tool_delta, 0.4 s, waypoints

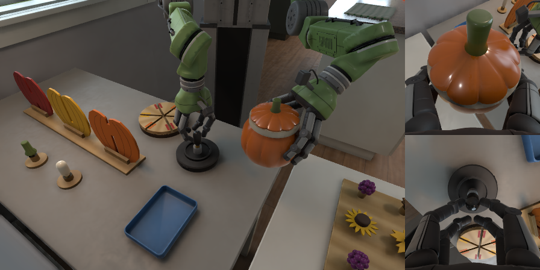R -25 444 519, 0 100 1, -87 0 -50, 25, tips 19 -20 147, 18 21 147, -18 9 143, -18 -10 143. L 162 356 400, -65 72 -24, -34 0 94, 122, tips 18 70 147, 18 -69 147, -18 -67 147, -18 68 147. Base. Camera 528, 0 66 75, 100 0 0

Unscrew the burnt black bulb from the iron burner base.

R505488499500501587507t500497500i500503500m500513503r500488503 L501500499500500500485t498481504i502548502m502538502r502455502 B500500500
